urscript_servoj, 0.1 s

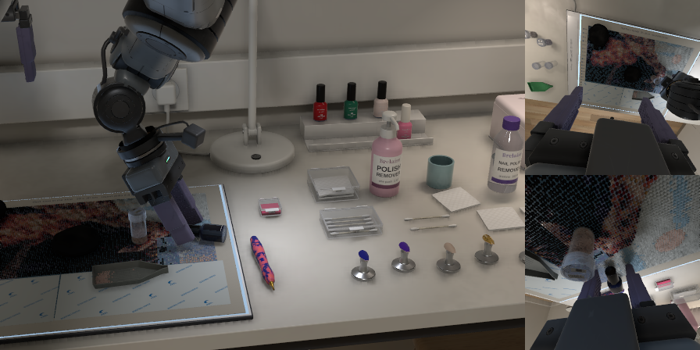R joints 53 9 -60 27 -74 -57 26, 525 -270 29, -13 -40 -91, 95 -30 0, 43. L joints 37 -15 -28 76 14 -115 18, 550 -22 274, 0 0 -100, 0 -100 0, 94. Torso joints 673. Base. Camera -452 -241 607, 88 -13 -45, -15 -99 -1
servoj([0.9169, 0.1545, -1.0533, 0.4628, -1.2957, -0.9888, 0.4484]) # right
rq_move(140) # right
servoj([0.6376, -0.2549, -0.4904, 1.3222, 0.2420, -2.0065, 0.3196]) # left
rq_move(0) # left
set_torso([0.673])
set_base([0.000, 0.000, 0.0000])

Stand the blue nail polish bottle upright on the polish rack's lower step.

servoj([0.9195, 0.1504, -1.0535, 0.4516, -1.2874, -0.9869, 0.4381]) # right
rq_move(248) # right
